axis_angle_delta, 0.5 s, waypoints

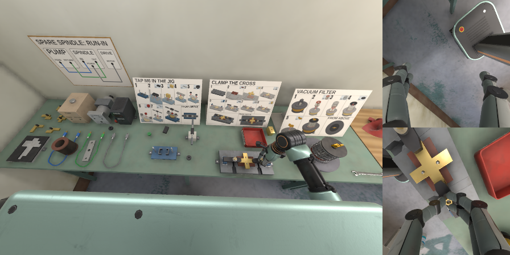R 355 -369 939, 0 0 -100, 88 -47 0, 0, tips 0 -8 146, 12 9 146, -12 9 147. L 108 330 832, 0 0 -100, -64 -77 0, 126, tips 0 75 145, 12 -74 147, -12 -74 147. Base. Camera 120 2 1609, 54 2 -84, 3 -100 0

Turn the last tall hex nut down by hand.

right position: 0.3 0.1 0.0; rotation: 0.00 0.00 -1.00 61.7; gripper: 0.0; thumb: 0.0 1.1 -0.5; index: 0.0 -0.7 -0.3; middle: 0.0 -1.0 -0.4
left position: 0.0 0.1 0.0
base: 0.0 0.1 0.0
